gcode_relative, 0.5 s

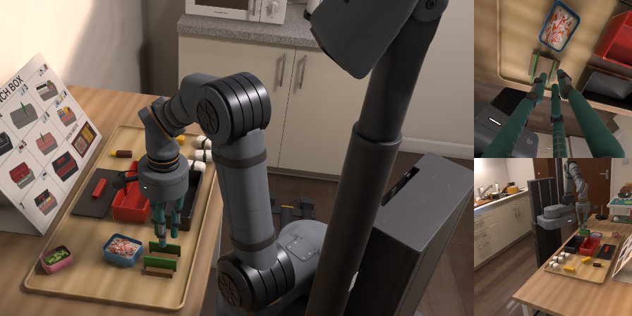R 359 105 894, 0 0 -100, 100 7 0, 27. Base. Camera -215 601 1672, 50 -63 -59, -75 -66 7

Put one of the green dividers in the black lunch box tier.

G91 G1 X0.2 Y0.3 Z-27.1 A-0.2 B0.0 C0.2 S26.5
